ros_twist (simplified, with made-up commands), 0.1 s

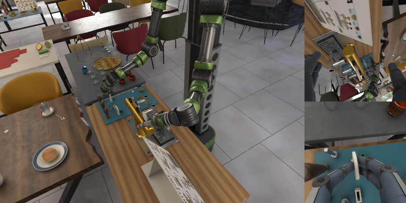R 561 -324 73, -17 -45 -88, -98 17 11, 0, tips 0 -8 144, 12 9 146, -12 9 146. L 583 359 293, 7 -54 -84, 83 -44 35, 126, tips 0 75 146, 12 -74 147, -12 -74 147. Base. Camera 893 893 1003, -39 -65 -66, -82 57 -8

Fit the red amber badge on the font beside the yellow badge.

right_twist: {linear: {x: 0.000, y: 0.000, z: 0.000}, angular: {x: 0.00, y: 0.00, z: 0.00}}
right_gripper: {position: 0.000}
right_thumb: {thumb_x: 0.000, thumb_y: 0.000, thumb_z: 0.000}
right_index: {index_x: 0.000, index_y: 0.000, index_z: 0.000}
right_middle: {middle_x: 0.000, middle_y: 0.000, middle_z: 0.000}
left_twist: {linear: {x: 0.000, y: 0.000, z: 0.000}, angular: {x: 0.00, y: 0.00, z: 0.00}}
left_gripper: {position: 0.126}
left_thumb: {thumb_x: 0.000, thumb_y: 0.000, thumb_z: 0.000}
left_index: {index_x: 0.000, index_y: 0.000, index_z: 0.000}
left_middle: {middle_x: 0.000, middle_y: 0.000, middle_z: 0.000}
cmd_vel: {linear: {x: 0.000, y: 0.000}, angular: {z: 0.00}}
